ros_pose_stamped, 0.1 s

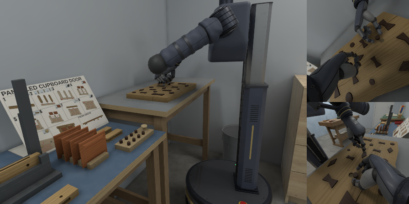R 415 -175 886, -65 3 -76, 2 100 1, 18, tips 15 24 124, 15 70 125, 7 43 74, -10 40 66, -21 40 59. L 362 -28 901, -13 5 -99, -95 27 13, 0, tips 33 -78 95, 29 -110 121, 5 -40 64, -10 -37 59, -22 -37 54. Base. Camera 92 1173 1133, 30 -91 -27, -95 -30 -5
right_pose: {position: {x: 0.4148, y: -0.1750, z: 0.8865}, orientation: {x: -0.009, y: -0.939, z: -0.010, w: 0.344}}
right_gripper: {position: 0.0178}
right_thumb: {thumb_x: 0.0148, thumb_y: 0.0235, thumb_z: 0.1242}
right_index: {index_x: 0.0151, index_y: 0.0697, index_z: 0.1250}
right_middle: {middle_x: 0.0067, middle_y: 0.0430, middle_z: 0.0736}
right_ring: {ring_x: -0.0095, ring_y: 0.0404, ring_z: 0.0659}
right_little: {little_x: -0.0209, little_y: 0.0395, little_z: 0.0593}
left_pose: {position: {x: 0.3617, y: -0.0280, z: 0.9007}, orientation: {x: 0.601, y: -0.796, z: -0.057, w: 0.036}}
left_gripper: {position: 0.0000}
left_thumb: {thumb_x: 0.0327, thumb_y: -0.0779, thumb_z: 0.0947}
left_index: {index_x: 0.0288, index_y: -0.1098, index_z: 0.1212}
left_middle: {middle_x: 0.0052, middle_y: -0.0403, middle_z: 0.0642}
left_ring: {ring_x: -0.0095, ring_y: -0.0374, ring_z: 0.0591}
left_little: {little_x: -0.0221, little_y: -0.0371, little_z: 0.0545}
base: {forward: 0.0000, left: 0.0000, turn_left: 0.000}

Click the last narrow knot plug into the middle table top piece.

right_pose: {position: {x: 0.4148, y: -0.1752, z: 0.8864}, orientation: {x: -0.009, y: -0.939, z: -0.010, w: 0.343}}
right_gripper: {position: 0.0175}
right_thumb: {thumb_x: 0.0149, thumb_y: 0.0243, thumb_z: 0.1243}
right_index: {index_x: 0.0151, index_y: 0.0688, index_z: 0.1249}
right_middle: {middle_x: 0.0058, middle_y: 0.0431, middle_z: 0.0733}
right_little: {little_x: -0.0215, little_y: 0.0396, little_z: 0.0587}
left_pose: {position: {x: 0.3619, y: -0.0281, z: 0.8946}, orientation: {x: 0.602, y: -0.796, z: -0.057, w: 0.036}}
left_thumb: {thumb_x: 0.0327, thumb_y: -0.0778, thumb_z: 0.0946}
left_index: {index_x: 0.0288, index_y: -0.1096, index_z: 0.1212}
left_middle: {middle_x: 0.0051, middle_y: -0.0403, middle_z: 0.0649}
left_ring: {ring_x: -0.0095, ring_y: -0.0375, ring_z: 0.0592}
left_little: {little_x: -0.0217, little_y: -0.0372, little_z: 0.0550}
